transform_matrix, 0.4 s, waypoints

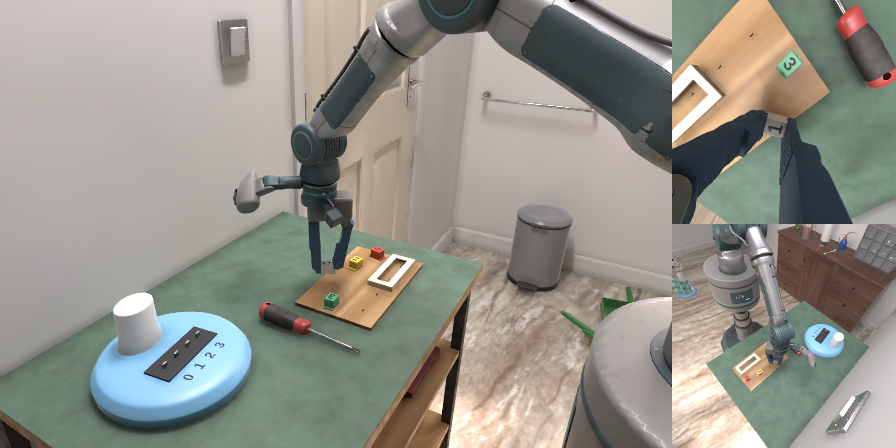R 681 11 54, -1 0 -100, 61 79 -1, 23. Base. Camera 29 568 551, 67 -61 -43, -67 -74 1
matrix: -0.792 0.610 -0.007 0.681 0.610 0.792 -0.002 0.011 0.004 -0.005 -1.000 0.054; gripper: 0.023
base: 0.000 0.000 0.000

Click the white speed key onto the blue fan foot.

matrix: -0.973 0.232 -0.003 0.670 0.232 0.973 -0.004 0.063 0.002 -0.005 -1.000 0.090; gripper: 0.000
